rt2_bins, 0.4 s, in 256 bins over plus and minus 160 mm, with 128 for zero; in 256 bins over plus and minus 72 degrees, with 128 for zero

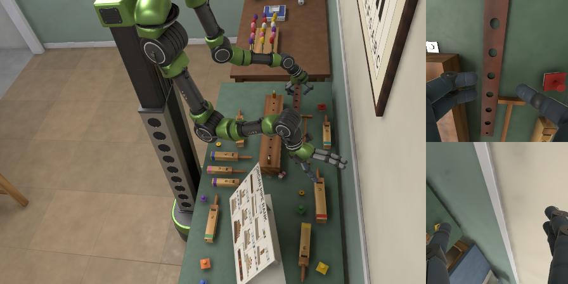R 620 -421 418, 79 -29 -55, 53 -13 84, 126, tips 0 -75 146, 12 74 147, -12 74 147. L 529 323 84, 0 0 -100, 100 -5 0, 47, tips 0 33 130, 12 -31 130, -12 -32 130. Base. Camera 492 -1175 1481, -21 62 -76, 98 15 -14

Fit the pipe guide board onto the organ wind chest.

0 128 128 128 128 128 128 0 128 128 128 128 128 128 128 128 128 127 129 121 128 128 128 159 128 128 128 128 128 128 128 128 128 128 128 128
